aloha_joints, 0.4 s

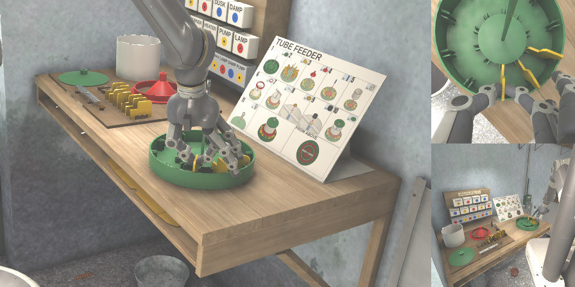R joints 9 47 -11 87 17 57 -46, 686 -104 913, 11 25 -96, 99 -14 8, 0, tips 0 -12 175, 30 95 177, 0 10 178, -30 95 177. Torso joints 802. Camera 703 -1223 1433, 2 92 -40, 100 2 10
[0.153, 0.827, -0.189, 1.519, 0.303, 0.991, -0.798, 0.00, 0.000, -0.012, 0.175, 0.030, 0.095, 0.177, 0.000, 0.010, 0.178, -0.030, 0.095, 0.177, 0.802]

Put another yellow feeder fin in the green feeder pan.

[0.155, 0.838, -0.185, 1.518, 0.310, 0.978, -0.799, 0.00, 0.000, -0.005, 0.172, 0.030, 0.095, 0.177, 0.000, -0.002, 0.172, -0.030, 0.095, 0.177, 0.802]
